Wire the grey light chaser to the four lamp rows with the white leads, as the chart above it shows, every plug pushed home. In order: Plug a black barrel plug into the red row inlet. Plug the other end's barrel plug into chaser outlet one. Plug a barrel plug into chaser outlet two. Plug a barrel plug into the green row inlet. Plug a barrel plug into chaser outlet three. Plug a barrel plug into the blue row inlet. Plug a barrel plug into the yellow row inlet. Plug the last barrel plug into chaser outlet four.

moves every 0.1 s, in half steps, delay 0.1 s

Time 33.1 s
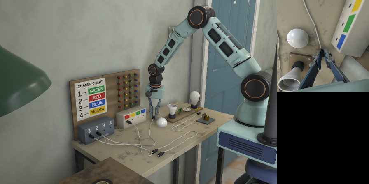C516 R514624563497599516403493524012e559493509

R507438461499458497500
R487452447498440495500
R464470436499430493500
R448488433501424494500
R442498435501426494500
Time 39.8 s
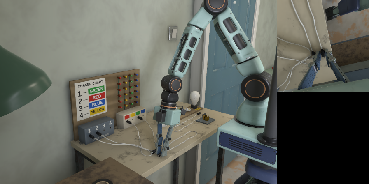C516 R515626467486598486571500430014e567483496

hold
hold
hold
hold
R500500500
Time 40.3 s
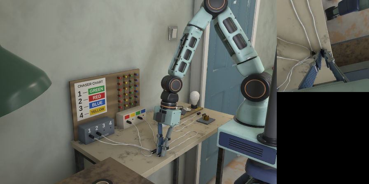C516 R515626467486598486571500430012e567483496

R496484503500502500500
R486464507500506500500
R465454519500520500500
R443452533500538500500
R422458543500558500500
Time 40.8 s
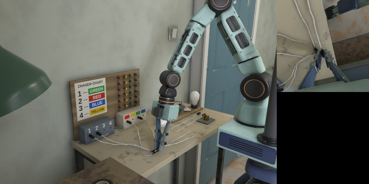C516 R512620469485598487566500425012e571481496

R410464550500572500500
R404476552500578500500
R407486551502580501500
R404494552502582501500
R404498552501582503500
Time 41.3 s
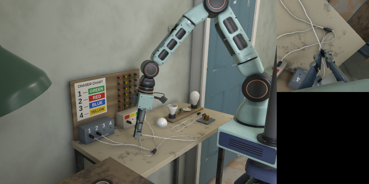C516 R488612482482598498506499400012e564483490

R404502554501580503500
R406504553502574501500
R418514547502562501500
R435522540503546504500
R455528530503530504500
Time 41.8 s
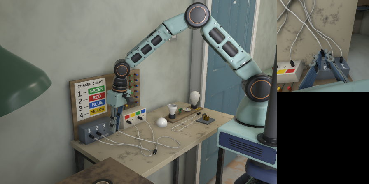C516 R463613496486598510440500420012e546495485

R475530519501516503500e474530508
R491520509
hold
hold
R500500500
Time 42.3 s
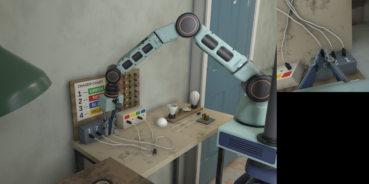C516 R456618501486598513428499430012e540502486

hold
hold
hold
R500500504501500498500
R500500509
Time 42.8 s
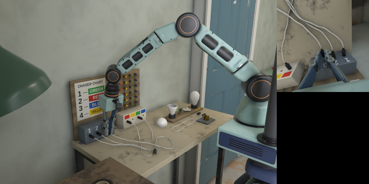C516 R456618501486598513428499430012e540502486

R498500508
R495500506
R492500507
R491500509
R490500511
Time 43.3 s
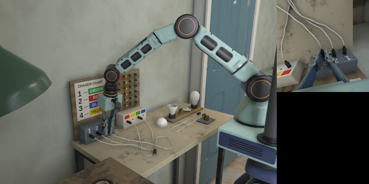C516 R455618503487598514428500430012e539503487

R488500512
R486500516
R483500516
R482500518
R482500518
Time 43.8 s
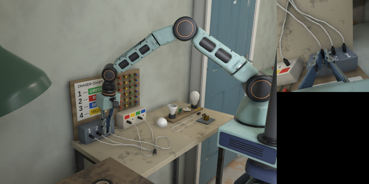C516 R453618505488599513428500430012e538505488

R482502520
R483502516
R492502507
R501502498
R504500497
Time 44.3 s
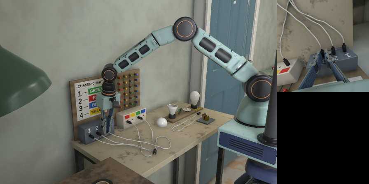C516 R453618505488598513428500430012e537506488

hold
R503500499
hold
R503500499501500498511
hold
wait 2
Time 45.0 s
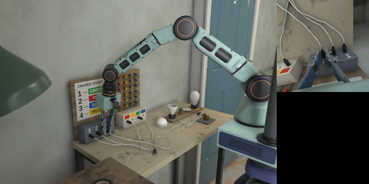C516 R454618504487598514429501430024e538505487

R501498498
R513488491500496500500
R526478483500490500500
R545476475499468502500
R560484467498444499500
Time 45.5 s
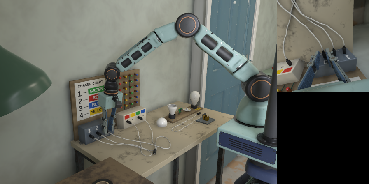C516 R458615502486598513433500426024e543498487

R569492462498426499500
R567496461498418499500
R564498462501416498500
R561498465501416498500
R561500465499416497500
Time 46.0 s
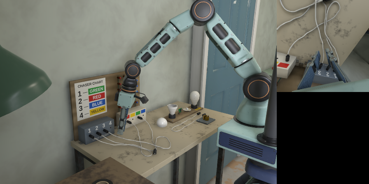C516 R474613493481598502491501400024e556489493

R562500467497414496500
R560500467498414499500
R558500466498416499500
R563502466499416497500e528508549
R565502465499416497500
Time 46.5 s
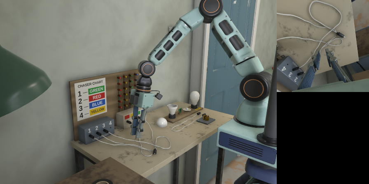C516 R491613483485598488566501425024e566486504

R563500466498426499500
R557500467498438499500
R548502474499452497500
R538504480499466497500
R521502488498482499500
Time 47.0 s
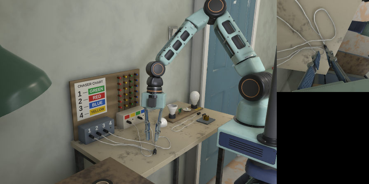C516 R507613475496598482598500479024e572487512

hold
hold
hold
R498526495
R498550490
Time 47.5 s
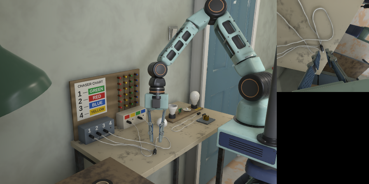C516 R510613473498598481599500487024e573487513

R495556491
R498546495
R501530498
R500516500
R500506500502500501500
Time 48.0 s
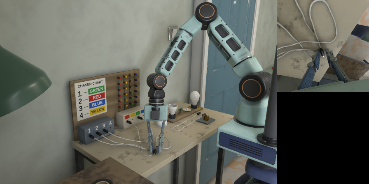C516 R509626472498598481599499487024e564493514

R500506500501500498477
R502506501501500498500
R502506501
hold
hold
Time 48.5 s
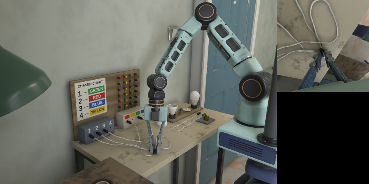C516 R509626472497598481599501487013e564493513

hold
R504502502
R500484504499502497500
R493462510501506498500
R476438522500516500500
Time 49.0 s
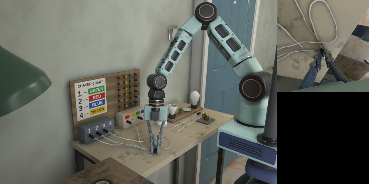C516 R509623472498598481599500486012e566491513

R462424533500528500500
R447416541500540500500
R437412545500550500500
R431410552500558500500
R430410555500562500500
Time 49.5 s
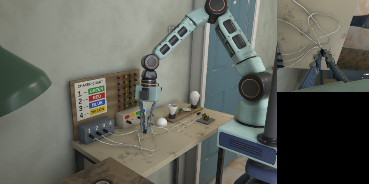C516 R495601483491598483588500452012e574484508

R431414558500564500500
R434420564502568501500
R441428578502570501500
R456446592502570501500
R488486605502572501500
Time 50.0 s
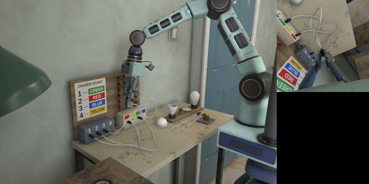C516 R479581498484598491549499413012e573483504

R521524605502572501500
R548552596501570503500
R562566585502568501500
R569574575502566501500
R570576566503562499500
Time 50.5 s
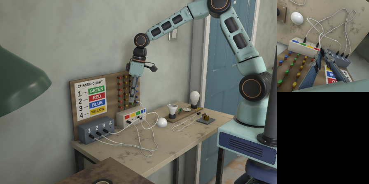C516 R485588525481598503483500401012e576482504

R571578565501558498500
R568578563500554500500e493510519
R556572555500544500500e487514523
R538566547501534498500e479520521
R513554533503522499500e473524520
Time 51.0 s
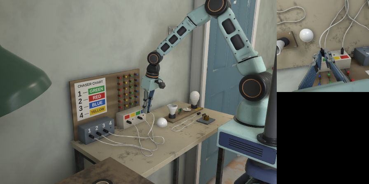C516 R504611544486598512434499425012e573485508

R496540522503510499500e473520516
R495520511500504500500
hold
hold
hold
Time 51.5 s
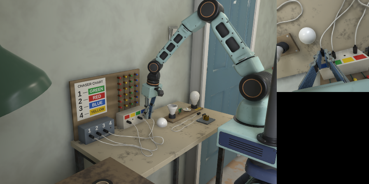C516 R505618548487598513428500431012e570488511

R496498503
R497498507502498501500
R494498508
R491500509
R490500511
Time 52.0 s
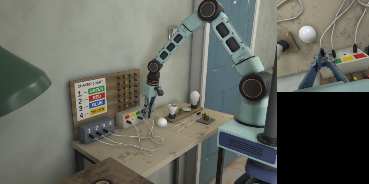C516 R504618549487598514428500430012e569488511

R490500511
R489500510
R488500512
R484498515
R481500517
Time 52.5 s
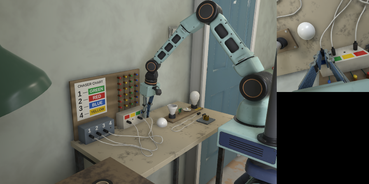C516 R502618551488598513428501430012e568490513

R477500520
R475500524
R479500521
hold
R492500507
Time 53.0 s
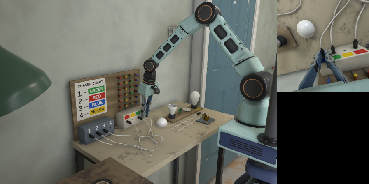C516 R501618553489599512428501430012e567491514

R501500498
R502498496
R502498496
hold
hold
R500500500
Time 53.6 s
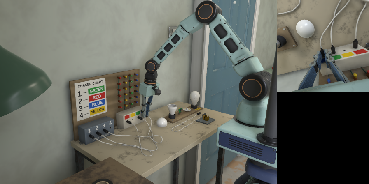C516 R501618553487598514428500430012e568490513

hold
hold
hold
R501500498500500500511
hold
hold
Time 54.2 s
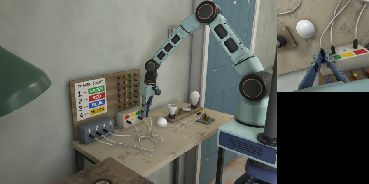C516 R501618552487598514428500430017e568490513

hold
R504492500
R512472499500502500500
R527454499500508500500
R550444506500522500500
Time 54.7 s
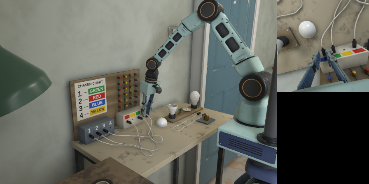C516 R503614552487598515427500431024e570488512

R574444517500534500500
R596452526498546499500
R610466530498554499500
R618478531498562499500
R619488530500566500500
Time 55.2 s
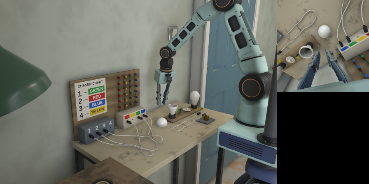C516 R530601559494598518404500471024e585477500

R621496531500568500500
R620500532499568497500
R618508531499566497500
R618516531501564498500
R619524530501562498500
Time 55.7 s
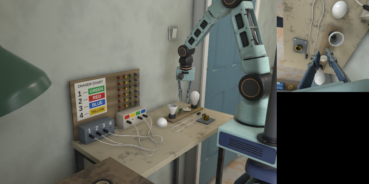C516 R560602567505598518404500528024e590474498

R609532527498554499500
R591540523500542500500
R571540518501532498500
R549532512501522498500
R533524509501514498500
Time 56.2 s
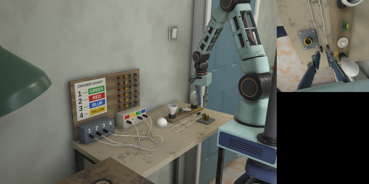C516 R585611573512598514424500565024e591477505

R515512505
hold
hold
hold
hold
R505526504
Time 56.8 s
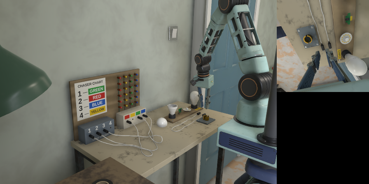C516 R588613574513598514427500568024e591478508

R509550509
R507556508e491524542
R501546503
R498530499
R496516498
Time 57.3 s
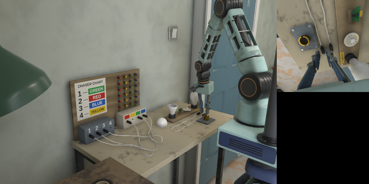C516 R589624576513598514427500568024e588483516

R499508497
R499502497500500500476
hold
hold
hold
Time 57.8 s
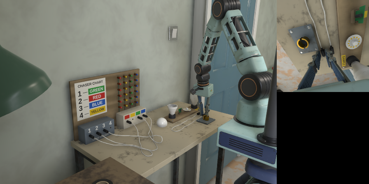C516 R588626575513598514427500568015e587484518

hold
hold
R498498499
R494480495500498500500
R486460487500496500500
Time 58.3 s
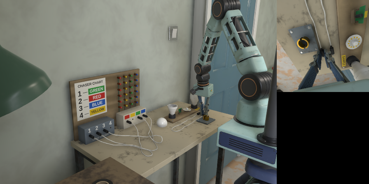C516 R588626575513598514427500568012e587484517

R471446468500488500500
R452440453500478500500
R436434439500468500500
R428432428498462499500
R420436422498456499500
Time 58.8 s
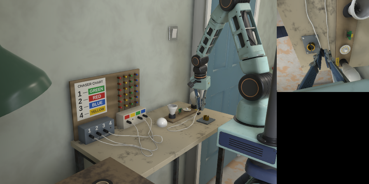C516 R576610563510598517415500552012e592473496

R417446419498452499500
R413460417497450501500
R409474417497448501500
R400494422497446501500
R389508434497446501500
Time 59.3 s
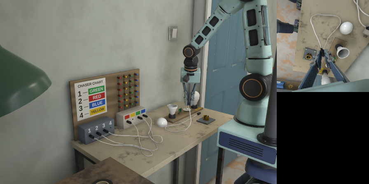C516 R556598543503598520401500514012e598470483

R382520455497446501500
R376526472497446501500
R374532487499448502500
R375534498499450502500
R374536504499452502500
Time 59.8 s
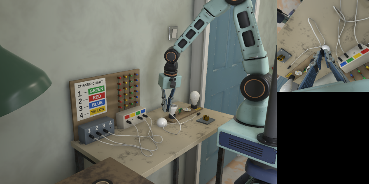C516 R524603532494598518407501464012e584474489

R380538510501458503500e428548559
R395540512501466503500e438548552
R414538513501474503500
R440536514501484503500
R465534514499492502500
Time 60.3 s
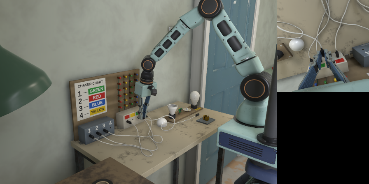C516 R495613533489598514426501433012e565486503

R484520510499496502500
hold
hold
hold
R500502500
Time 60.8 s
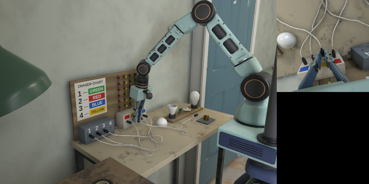C516 R490618535487598514428500430012e561490506

hold
R498502504
R496502509
R492502512
R490502511
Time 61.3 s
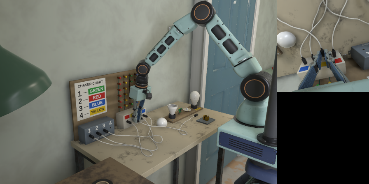C516 R489618536487598513428500430012e560491507

R490500511501500503500
R490498511
R484498515
R482500520502500501500
R478500523
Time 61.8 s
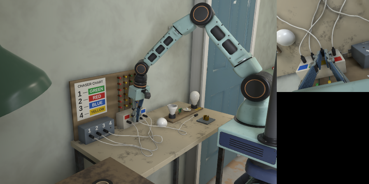C516 R488618537488599512428500430012e559493508

R474502527
R482502520
R482502520
R487502514
R496502503
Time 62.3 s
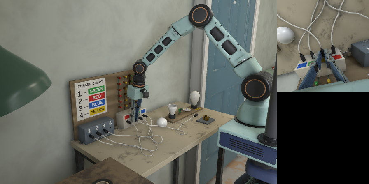C516 R486618539488598513429500430012e559493509

R504502497
hold
hold
R503502499498500499511
hold
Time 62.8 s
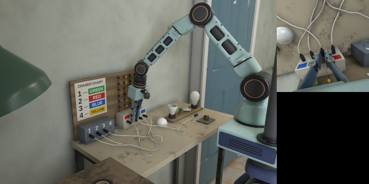C516 R487618539486598514428500430014e560492508

hold
hold
R500496500
R507480499500502500500
R519460502500506500500
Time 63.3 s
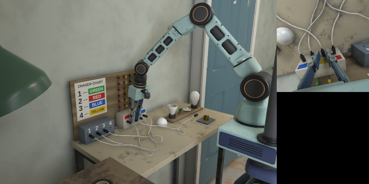C516 R487618538486598513428500430024e560492508

R541444513500514500500
R562440523500526500500
R585448536500536500500
R601462543500544500500
R609476550501550498500
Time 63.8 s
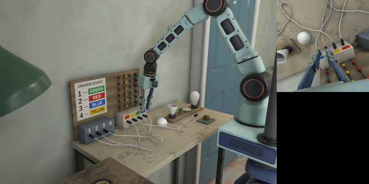C516 R503604544489598516415499448024e572482502

R613484551499556497500
R613492551498558499500
R614498554500558500500
R612500553501558498500
R613502551499560497500
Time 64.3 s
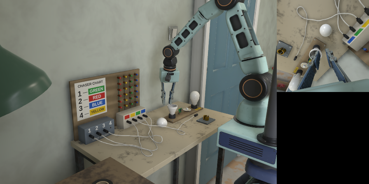C516 R537601560500598519400499504024e584476498

R611506550499558497500
R613512551501556498500
R610522552501552498500
R605532550501548498500
R591538541500540500500e506516543
